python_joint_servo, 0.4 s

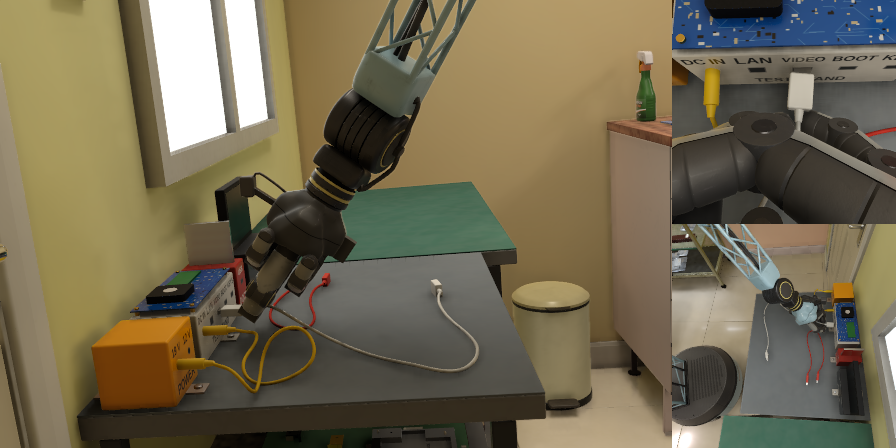R joints -16 73 -30 89 145 16 -15, 920 -117 844, 58 -19 -79, -38 -92 -5, 3, tips 0 -4 165, 30 -52 58, 0 22 177, -30 -53 56. Torso joints 678. Camera 1006 782 1126, -22 -96 -20, -97 24 -10
arm.servo_j([-0.280, 1.277, -0.531, 1.549, 2.539, 0.288, -0.267])
arm.gripper.move(0.003)
arm.move_thumb(0.000, -0.004, 0.165)
arm.move_index(0.030, -0.052, 0.058)
arm.move_middle(0.000, 0.022, 0.177)
arm.move_ring(-0.030, -0.053, 0.056)
torso.move(0.678)

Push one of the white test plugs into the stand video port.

arm.servo_j([-0.265, 1.279, -0.527, 1.538, 2.526, 0.287, -0.266])
arm.gripper.move(0.002)
arm.move_index(0.030, -0.049, 0.054)
arm.move_middle(0.000, 0.021, 0.179)
arm.move_ring(-0.030, -0.050, 0.052)
